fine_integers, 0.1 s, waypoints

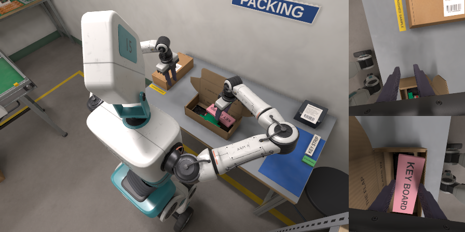R 461 -147 129, 3 13 -99, -98 19 0, 57. L 465 191 199, 9 0 -100, 100 -4 9, 34. Base. Camera -110 -385 976, 40 43 -81, 62 -78 -10
46138,-14694,12898,-19361,23366,1255,5690,46468,19084,19920,22239,21256,943,3424,0,0,0

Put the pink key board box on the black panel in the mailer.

47809,-5496,11305,-20284,22610,1318,5462,46493,19096,19907,22359,21159,909,3424,5,2,3
